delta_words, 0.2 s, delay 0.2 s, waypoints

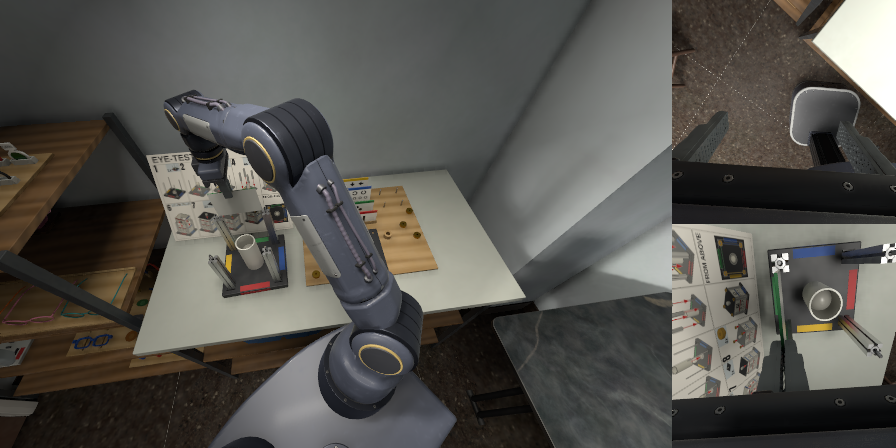R -289 484 484, 0 100 1, 19 1 -98, 2. L -547 428 36, 0 100 0, 74 0 67, 110. Base. Head -42 52. Camera 1601, 0 79 62, 100 0 0

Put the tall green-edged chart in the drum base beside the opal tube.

R down 8 close 2 L right 0 tipaway 0 B500500500 E502499
